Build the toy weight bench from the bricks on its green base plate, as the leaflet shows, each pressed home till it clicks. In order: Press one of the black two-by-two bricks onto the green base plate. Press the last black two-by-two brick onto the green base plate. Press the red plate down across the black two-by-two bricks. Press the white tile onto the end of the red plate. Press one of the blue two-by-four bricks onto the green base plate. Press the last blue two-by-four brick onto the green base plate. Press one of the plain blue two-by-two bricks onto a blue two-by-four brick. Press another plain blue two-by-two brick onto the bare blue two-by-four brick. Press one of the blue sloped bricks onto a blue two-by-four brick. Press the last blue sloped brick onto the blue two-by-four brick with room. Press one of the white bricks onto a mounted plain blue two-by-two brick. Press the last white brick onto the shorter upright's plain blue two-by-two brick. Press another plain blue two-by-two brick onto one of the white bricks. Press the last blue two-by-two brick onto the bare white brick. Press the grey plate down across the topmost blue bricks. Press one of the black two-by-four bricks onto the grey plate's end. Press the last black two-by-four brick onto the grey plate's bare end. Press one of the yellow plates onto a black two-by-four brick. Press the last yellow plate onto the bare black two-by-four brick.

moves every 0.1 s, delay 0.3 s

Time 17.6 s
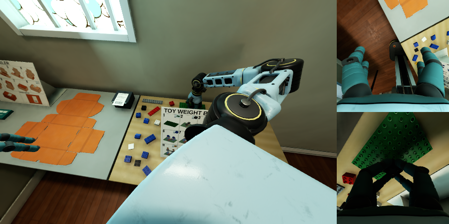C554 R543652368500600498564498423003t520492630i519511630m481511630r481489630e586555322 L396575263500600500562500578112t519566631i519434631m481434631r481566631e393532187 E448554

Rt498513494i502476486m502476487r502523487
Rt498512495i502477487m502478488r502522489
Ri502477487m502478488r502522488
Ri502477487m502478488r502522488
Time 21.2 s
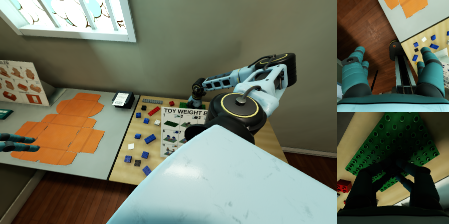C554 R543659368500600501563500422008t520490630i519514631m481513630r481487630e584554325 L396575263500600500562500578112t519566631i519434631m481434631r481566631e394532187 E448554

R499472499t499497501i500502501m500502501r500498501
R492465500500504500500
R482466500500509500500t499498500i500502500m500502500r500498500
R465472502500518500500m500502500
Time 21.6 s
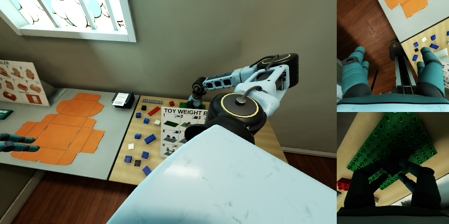C554 R543656367500600501563501422024t519480631i519520631m481520631r481480631e585554324 L396575263500600500562500578112t519566631i519434631m481434631r481566631e394532187 E448554

R449478504500525500500
R437483505500531500500
R433487505499533500500
R432492504500534500500
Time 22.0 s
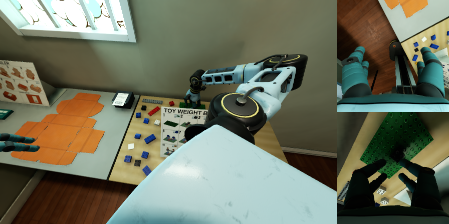C554 R536645368500600501553501415027t518478631i519522631m481521631r481478631e586553322 L396575263500600500562500578112t519566631i519434631m481434631r481566631e393532188 E448554

R433495504500534501500
R432499504500534501500
R432502504500534501500e443501530
R432505505500534501500e440502525
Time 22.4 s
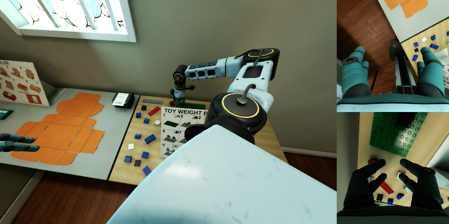C554 R514641370501600500517500401028t518478631i519522631m481522631r481478631e575554333 L397575263500600500562500578112t519566631i519434631m481434631r481566631e394532187 E448554

R432506505501534501500
R433508505501534501500
R433510504501534501500
R434512504501534501500
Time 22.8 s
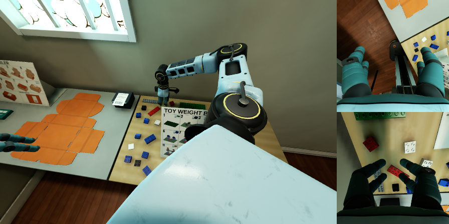C554 R491642372501600499477500403028t518478631i519522631m481522631r481478631e557555343 L397575263500600500562500578112t519566631i519434631m481434631r481566631e394532187 E448554

R436513504501533501500
R448513503501527501500
R463513502501519501500
R480512501501510501500
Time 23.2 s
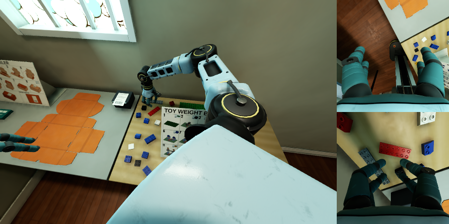C554 R468646374501600499441500419028t518478631i519522631m481522631r481478631e535558347 L397575263500600500562500578112t519566631i519434631m481434631r481566631e394531187 E448554

R493511500
R499507500
hold
hold
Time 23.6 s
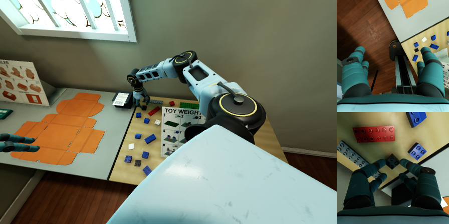C554 R456651375500600500425500434028t518478631i519522631m481522631r481478631e519562345 L397575263500600500562500578112t519566631i519434631m481434631r481566631e394531187 E448554

hold
hold
hold
hold
hold
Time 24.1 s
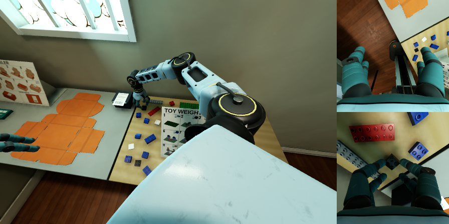C554 R455652376500600500425500434028t518478631i519522631m481522631r481478631e518564345 L397575263500600500562500578112t519566631i519434631m481434631r481566631e394532187 E448554

R502499499
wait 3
R502508499
R502516499500501500500
R502521499
R501518499t500504500i500496500m500495500r500505500
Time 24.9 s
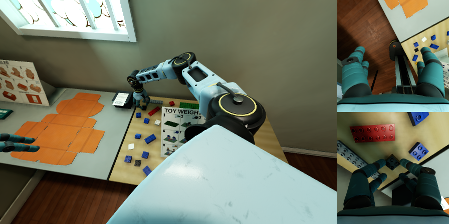C554 R456652376500600500425500434028t518478631i519522631m481522631r481478631e518563345 L397575263500600500562500578112t519566631i519434631m481434631r481566631e394532187 E448554

R501512499
R501506499t500504500i500496500m500495500r500505500
Rt500504500i500496500m500495500r500505500
Rt500504500i500496500m500495500r500505500
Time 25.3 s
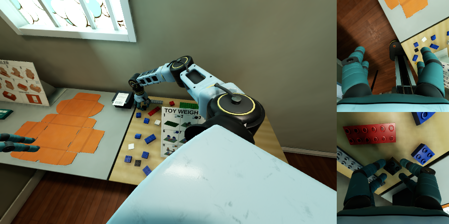C554 R456658376500600500424500435027t518479631i519522631m481521631r481479631e516567344 L397575263500600500562500578112t519566631i519434631m481434631r481566631e394532187 E448554

Rt500504500i500496500m500495500r500505500
Rt500504500i500496500m500495500r500505500
Rt500499500i500496500m500499500r500503500
Rt500503499i500495499m500494498r500506498
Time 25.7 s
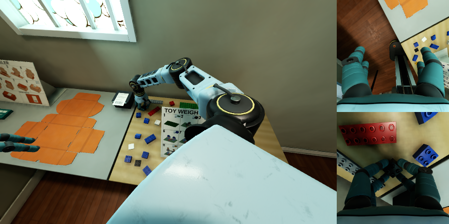C554 R456660376500600500424500435016t518484631i519517631m481515631r481485631e516568343 L397575263500600500562500578112t519566631i519434631m481434631r481566631e394531187 E448554

Rt500512495i500483492m500481491r500519491
Rt500521490i500472484m500470482r500529482
Rt500522489i500469481m500469480r500531480
Rt500520489
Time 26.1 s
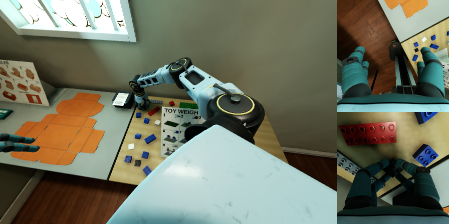C554 R456660376500600500424500435012t518485631i519514631m481513632r481487632e516568343 L397575263500600500562500578112t519566631i519434631m481434631r481566631e394532187 E448554

R501491499
R501475499i500470481
R505462499t498517491
R513459499
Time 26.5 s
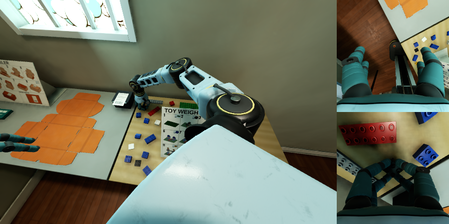C554 R456660376500600500424500435007t519489630i519512630m481510630r481490630e516568343 L397575263500600500562500578112t519566631i519434631m481434631r481566631e394532187 E448554

R528463501
R545469503e547479507
R559475504e556481504
R567480505499501500500e561485499
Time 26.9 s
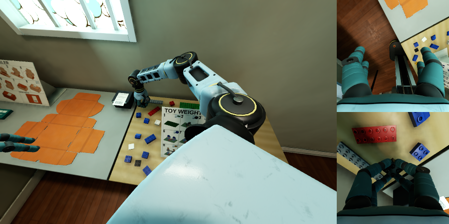C554 R457650376500600500424500435005t520490629i519511630m481510630r481490630e521562346 L397575263500600500562500578112t519566631i519434631m481434631r481566631e394532187 E448554

R570486504e560490494
R571491504
R572496504499501499500
R571500505
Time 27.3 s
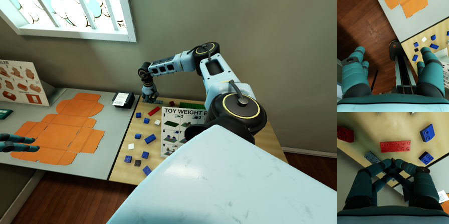C554 R474641377499600501424500435005t519490629i519511630m481510630r481490630e539555347 L397575263500600500562500578112t519566631i519434631m481434631r481566631e394531187 E448554

R571504505499502499500
R571507505
R571510504
R571513504500501500500
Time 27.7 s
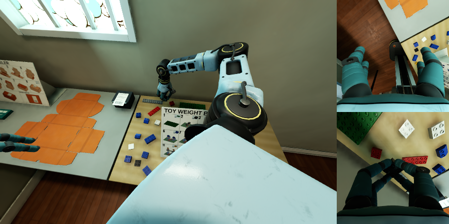C554 R498639379499600500423499436005t519491629i519511629m481509630r481490630e559554343 L397575263500600500562500578112t519566631i519434631m481434631r481566631e394532187 E448554

R569515505
R568517505
R559519504
R546521502500501499500
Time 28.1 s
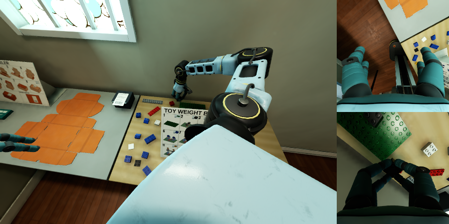C554 R521642381499600500422499437004t519491629i519511629m481509630r481490630e573554335 L397575263500600500562500578112t519566631i519434631m481434631r481566631e394532187 E448554

R529522501t499516492i501471482m501470480r501530480
R515522500
R505518500
R501511499501500500500
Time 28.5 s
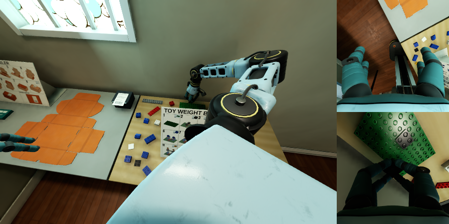C554 R542649383499600499422498437005t519491629i519511629m481509630r481490630e579553329 L396575263500600500562500578112t519566631i519434631m481434631r481566631e393532187 E448554

hold
Ri501471482m501470480r501530480
Ri501471482m501470480r501530480
Ri501471482m501470480r501530480
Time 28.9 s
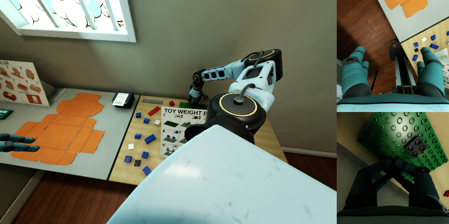C554 R546656383499600499422499438005t520490629i519511629m481509630r481490630e578554331 L396575263500600500562500578112t519566631i519434631m481434631r481566631e394532187 E448554

Rt498516492i501471482m501470480r501530480
Ri502471482m502470480r502530480
R499499499i502471482m502470480r502530480
Ri502471482m502470480r502530480
Ri502471482m502470480r502530480
Ri502471482m502470480r502530480
Ri502471482m502470480r502530480
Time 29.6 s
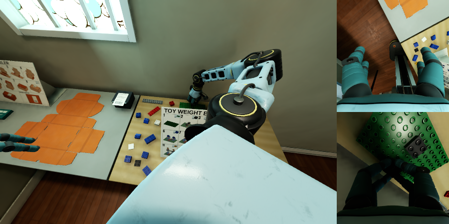C554 R546656383499600500422499438005t520490629i519511629m481509630r481490630e578554331 L396575263500600500562500578112t519566631i519434631m481434631r481566631e394532187 E448554

Ri502471482m502470480r502530480
Rt497516492i502471482m502470480r502530480
Ri502471482m502470480r502530480
R500500499500501501500i502471482m502470480r502530480
R500502499i502471482m502470480r502530480
R500503499500501501500i502471482m502470480r502530480
R500504499i502471482m502470480r502530480
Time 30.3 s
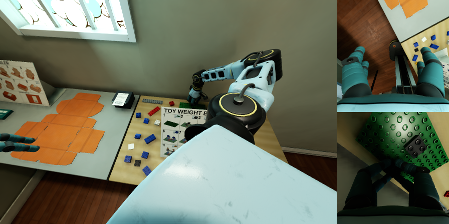C554 R545656383499600500422499438005t519490629i519511629m481509630r481490630e578554331 L396575263500600500562500578112t519566631i519434631m481434631r481566631e394532187 E448554

R500505499i502471482m502470480r502530480
R500507498i502471482m502470480r502530480
R500508499i502471482m502470480r502530480
R501510499i502471482m502470480r502530480
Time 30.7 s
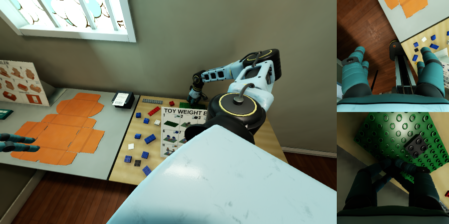C554 R545657383498600500421498439005t519490629i519511629m481509630r481490630e577554332 L396575263500600500562500578112t519566631i519434631m481434631r481566631e394532187 E448554

R501511499i503471482m502470480r502530480
Rt499518491r500530481
R501507499
R501503499
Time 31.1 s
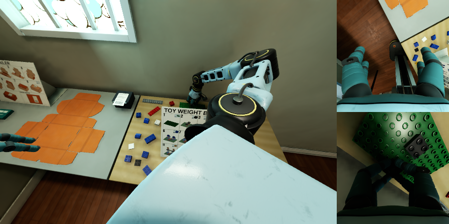C554 R545658385498600500421498439005t519490629i519511629m481509630r481490630e576555334 L396575263500600500562500578112t519566631i519434631m481434631r481566631e394532189 E448554

hold
R501503499
hold
hold
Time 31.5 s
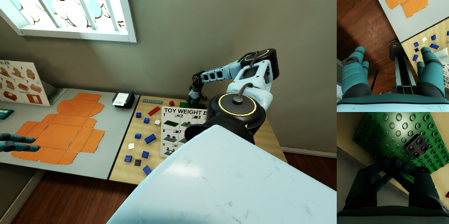C554 R545658384498600500421498439005t520490629i519511629m481509630r481490630e576555333 L396575263500600500562500578112t519566631i519434631m481434631r481566631e394532188 E448554

hold
R501500499
R501498498500501501500
R501497498
R501498498501501502500
R501500499
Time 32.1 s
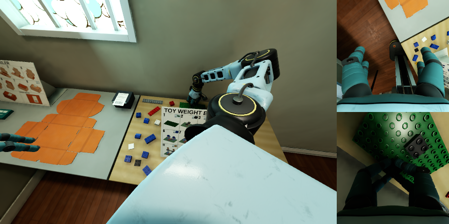C554 R545658384498600500421498439005t520490629i519511629m481509630r481490630e576554333 L396575263500600500562500578112t519566631i519434631m481434631r481566631e394532188 E448554

R500503498
R500505499
R500507499
R500509499
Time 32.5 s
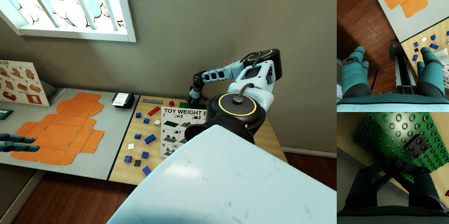C554 R545658383496600500420497440005t520490629i519511629m481509630r481490630e577554331 L396575263500600500562500578112t519566631i519434631m481434631r481566631e393532187 E448554

R500510499
hold
hold
R500504499
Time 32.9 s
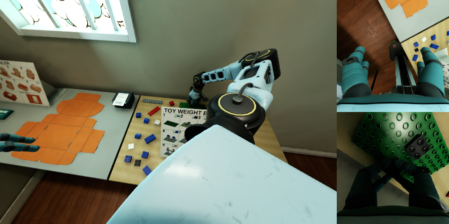C554 R545659384496600501420497440005t520490629i519511629m481509630r481490630e576555333 L396575263500600500562500578112t519566631i519434631m481434631r481566631e394532188 E448554

R500500499
R500499499
hold
hold
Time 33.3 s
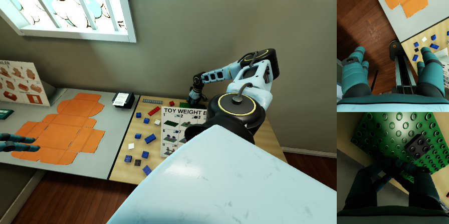C554 R546659384496600501420498440005t520490629i519511629m481509630r481490630e576555334 L396575263500600500562500578112t519566631i519434631m481434631r481566631e394532188 E448554

hold
R500499498500500500500t499514494i500478488m500477487r500524487
Rt500505498i500492497m500492496r500509496
R500498498t500499500i500501500m500501500r500499500
Rt500497500i500503500m500503500r500497500
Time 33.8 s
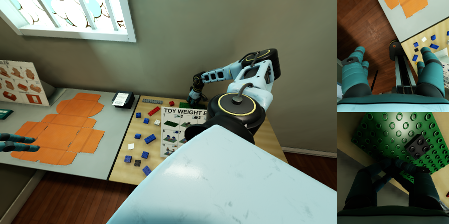C554 R545659383496600500420497439005t520490629i519511629m481509630r481490630e576554332 L396575263500600500562500578112t519566631i519434631m481434631r481566631e394532187 E448554

R501498499t499496500i500504500m500504500r500496500
R501495499
R501483499t500498500
R500470498
R500467494t500499501m500503500r500497500
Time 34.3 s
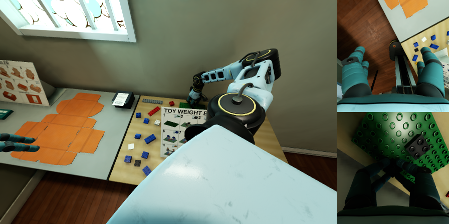C554 R545659383497600500420497439012t520487629i519515630m481513630r481486631e577554332 L396575263500600500562500578112t519566631i519434631m481434631r481566631e394532187 E448554

R501471488500500499500t499498501i500502500m500504500r500496500
R503481481500500498500t499497502i500502501
R503488477t499497501i500502501m500503501e514497485
R504495477500500498500i500502501e511498488
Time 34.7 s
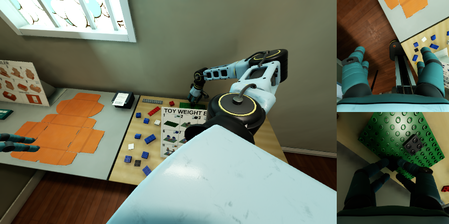C554 R546651383496600500420497439016t520485629i519516630m481515630r481485630e581553328 L396575263500600500562500578112t519566631i519434631m481434631r481566631e394532187 E448554

R503498480499500498500e508499491
R502500487e504499496
Rr500499501e501500499
hold
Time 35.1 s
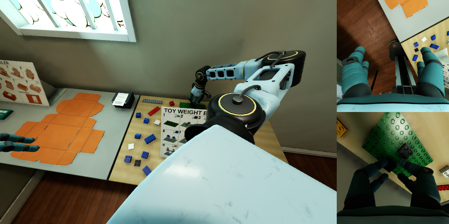C554 R547646376499600501420499439021t519481631i519518631m481519631r481481631e586551323 L396575263500600500562500578112t519566631i519434631m481434631r481566631e394532187 E448554

hold
hold
hold
hold
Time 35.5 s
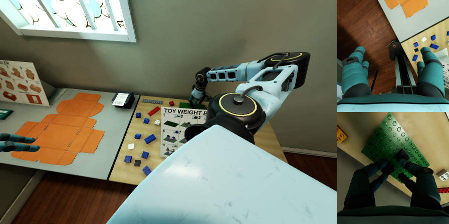C554 R547646373500600500420500440022t519481631i519519631m481519631r481480631e587551322 L396575263500600500562500578112t519566631i519434631m481434631r481566631e394532187 E448554

R501499498
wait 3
Rt500499500i500501500
Rt500493502i500507502m500507502r500494502
Rt500478504i500522504m500522504r500479504
Rt500466503i500537503m500537502r500463502
Rt500464499i500539498m500539498r500461498
Rt500474496i500528496m500528496r500471496
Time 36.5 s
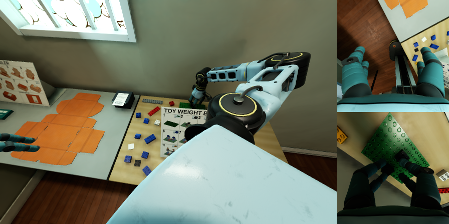C554 R547646373500600500420500440030t519477632i519523632m481523632r481477633e587551321 L396575263500600500562500578112t519566631i519434631m481434631r481566631e394532187 E448554

hold
hold
Ri500503499r500498499
R499499499500499500500t500505499i500495499m500495499r500505499
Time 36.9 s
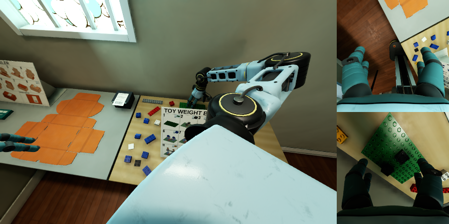C554 R547646373500600500420500440109t519437632i519562632m481562633r481438633e587551321 L396575263500600500562500578112t519566631i519434631m481434631r481566631e394532187 E448554

R493498499500495500500t500512500i500489500m500489500r500512500
R483497498500488500500t500512500i500488500m500489500
R466496497501477500500t500512500i500489500m500489500r500511500
R450495496501468500500t500512499i500489500m500489500r500510500
R440495495500461500500t500512493i500489496m500489498r500510499
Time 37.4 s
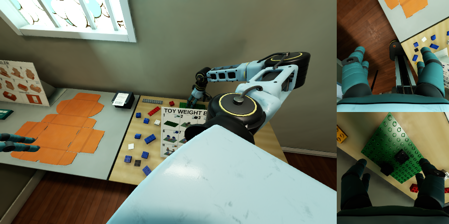C554 R547646373500600500421500438104t519440631i519560631m481560631r481439632e586551322 L396575263500600500562500578112t519566631i519434631m481434631r481566631e393532187 E448554

R437496495500459500500t500513487i500489491m500489492r500510494
R436496495500458500500t500515483i500485485m500487486r500511488
R437497495500458501500t500513486i500485484m500485483r500516482
R437498495500458501500t500509491i500488487m500487486r500514485
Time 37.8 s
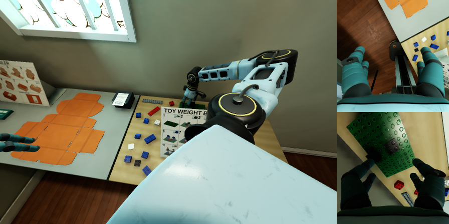C554 R532645373500600500445500416074t519457629i519546631m481547631r481452632e581552328 L396575263500600500562500578112t519566631i519434631m481434631r481566631e393532187 E448554

R437501494500458501500t500503497i500491491m500491490r500510489
R436503495501458500500t500502498i500497496m500497496r500507493e452507524
R437505494501458500500t500502498i500498497m500498497r500502497e447507522
R437508495501459500500i500498498m500498498r500502498e443506519
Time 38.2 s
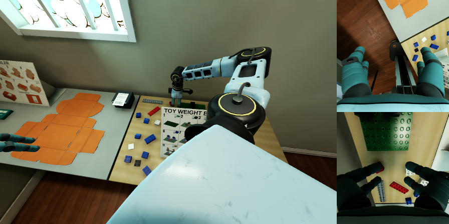C554 R511645371500600500492500400040t519473611i519529615m481530615r481469616e570554337 L397575263500600500562500578112t519566631i519434631m481434631r481566631e394532187 E448554

R439511495500460501500t500503498i500495497m500495497r500504498
R450516495500467501500t500501500i500499499m500499499r500501499
R464519496501476501500t500500501
R480524497501487501500t500499501
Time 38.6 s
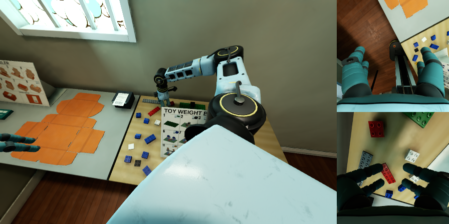C554 R489647370501600500540499409033t519476609i519525610m481526610r481475610e553557345 L397575263500600500562500578112t519566631i519434631m481434631r481566631e394532187 E448554

R492526499
R499520499
hold
hold
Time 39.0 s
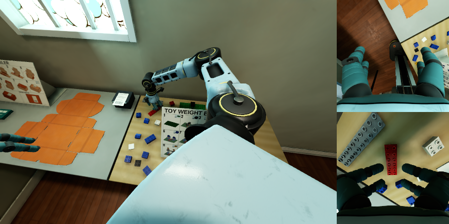C554 R475653369501600500568499426031t519476609i519523608m481524609r481476609e539561347 L397575263500600500562500578112t519566631i519434631m481434631r481566631e394532187 E448554

hold
hold
R501509500
R502518500
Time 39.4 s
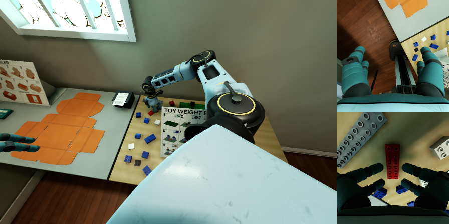C554 R475658369500600500569500427032t519476609i519524609m481524609r481476609e536563347 L397575263500600500562500578112t519566631i519434631m481434631r481566631e394532187 E448554

R502522499
R502518499t500505500i500495501m500495500r500505500
R501510499
R501505499t500505500m500495500r500505500
